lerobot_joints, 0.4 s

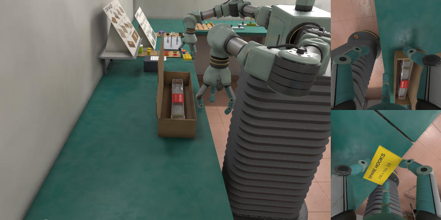R joints 97 72 -116 73 -106 85 -35, 446 -594 876, 0 0 -100, -99 -15 0, 68, tips 0 -46 147, 34 21 147, -35 20 146. L joints 99 66 -94 134 -120 111 62, 353 290 991, 0 0 -100, 87 50 0, 88, tips 0 52 147, 45 -26 147, -45 -26 147. Torso joints 371. Base. Camera 455 1105 1436, 7 -86 -50, -100 -9 2
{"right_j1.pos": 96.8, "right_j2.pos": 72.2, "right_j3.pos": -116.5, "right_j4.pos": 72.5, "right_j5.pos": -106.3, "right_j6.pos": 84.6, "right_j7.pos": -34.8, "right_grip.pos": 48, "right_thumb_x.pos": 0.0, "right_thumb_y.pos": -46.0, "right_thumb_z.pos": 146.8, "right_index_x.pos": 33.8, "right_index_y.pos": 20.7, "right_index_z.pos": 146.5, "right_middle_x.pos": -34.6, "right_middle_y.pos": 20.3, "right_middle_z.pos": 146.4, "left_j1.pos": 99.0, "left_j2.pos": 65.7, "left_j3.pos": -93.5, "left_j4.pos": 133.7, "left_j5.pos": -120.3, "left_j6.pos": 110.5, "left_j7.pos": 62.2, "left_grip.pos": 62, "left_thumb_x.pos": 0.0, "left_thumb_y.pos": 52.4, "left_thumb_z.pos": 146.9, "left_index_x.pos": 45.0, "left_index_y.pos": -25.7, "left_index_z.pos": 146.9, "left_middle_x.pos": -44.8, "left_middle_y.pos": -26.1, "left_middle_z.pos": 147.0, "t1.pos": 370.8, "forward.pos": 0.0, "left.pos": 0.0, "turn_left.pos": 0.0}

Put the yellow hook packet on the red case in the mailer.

{"right_j1.pos": 106.7, "right_j2.pos": 71.3, "right_j3.pos": -116.4, "right_j4.pos": 94.5, "right_j5.pos": -114.0, "right_j6.pos": 94.3, "right_j7.pos": -14.2, "right_grip.pos": 37, "right_thumb_x.pos": 0.0, "right_thumb_y.pos": -38.8, "right_thumb_z.pos": 145.8, "right_index_x.pos": 33.8, "right_index_y.pos": 14.7, "right_index_z.pos": 145.5, "right_middle_x.pos": -33.6, "right_middle_y.pos": 14.3, "right_middle_z.pos": 145.4, "left_j1.pos": 98.9, "left_j2.pos": 65.7, "left_j3.pos": -93.5, "left_j4.pos": 133.5, "left_j5.pos": -120.4, "left_j6.pos": 110.4, "left_j7.pos": 62.1, "left_grip.pos": 62, "left_thumb_x.pos": 0.0, "left_thumb_y.pos": 52.2, "left_thumb_z.pos": 146.9, "left_index_x.pos": 45.3, "left_index_y.pos": -25.8, "left_index_z.pos": 147.0, "left_middle_x.pos": -44.2, "left_middle_y.pos": -26.2, "left_middle_z.pos": 146.8, "t1.pos": 371.1, "forward.pos": 0.0, "left.pos": 0.0, "turn_left.pos": 0.0}
